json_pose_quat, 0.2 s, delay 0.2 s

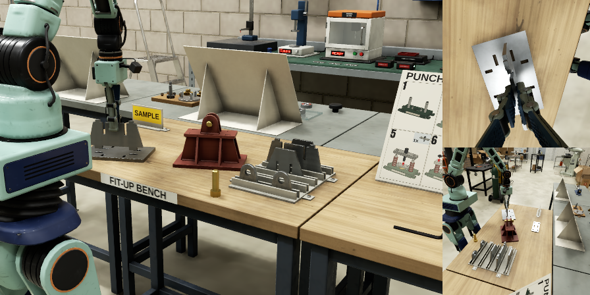R 408 142 96, 0 0 -100, -91 -41 0, 6. Base. Camera -620 -918 470, 79 53 -29, 56 -83 1
{"arm": {"position": [0.408, 0.142, 0.096], "rotation": [0.000, 0.841, -0.541, 0.002], "gripper": 0.006}, "base": [0.000, 0.000, 0.000]}

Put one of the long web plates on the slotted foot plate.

{"arm": {"position": [0.403, 0.138, 0.089], "gripper": 0.000}}
